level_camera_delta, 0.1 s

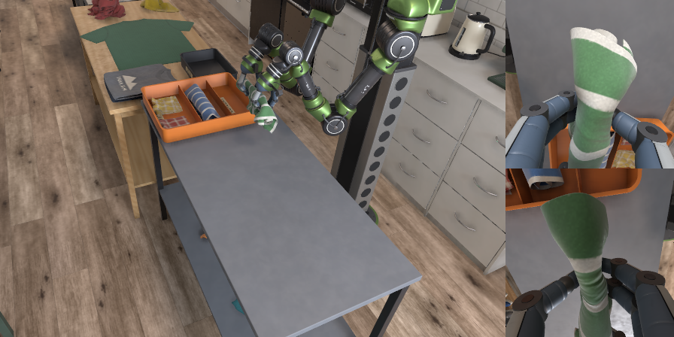R 34 851 1450, -2 99 -11, 92 6 40, 5, tips 0 -12 143, 12 13 145, -12 8 144. L 85 851 1340, -10 99 5, -89 -6 -44, 4, tips 0 11 143, 12 -6 144, -12 -14 145. Base. Camera 1083, 4 65 76, 100 -5 0

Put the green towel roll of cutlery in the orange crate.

R500500500500499500495t500521489i500482492m500488495 L499500501500500500496t500480489i500511494m500518493 B500497500
